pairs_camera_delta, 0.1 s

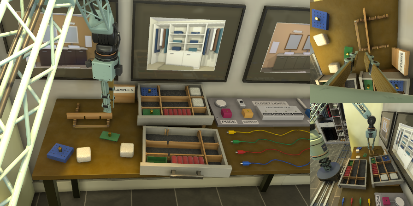R -204 11 1251, -6 81 59, 19 -57 80, 26. Camera 1633, 7 -81 -58

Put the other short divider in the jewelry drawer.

position x=-49 y=-11 z=+14 rotation rx=+1.0 ry=-7.6 rz=-4.7 grip=+1
